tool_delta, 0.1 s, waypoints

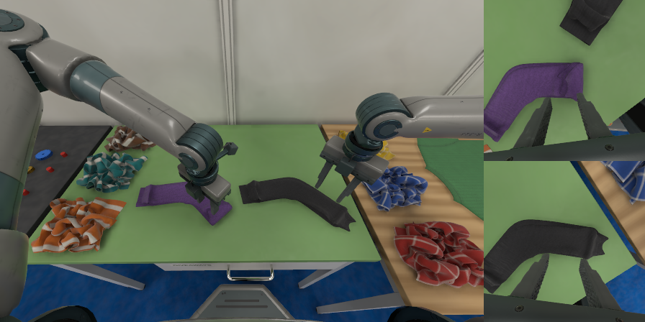R 260 455 289, -1 100 1, 71 1 -70, 57. L -103 488 262, -9 99 8, 80 12 -59, 47. Base. Head 0 48. Camera 1371, 0 75 67, 100 0 0

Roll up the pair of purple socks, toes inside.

R515533506500500501500 L515532515504502515500 B499499500 E501500
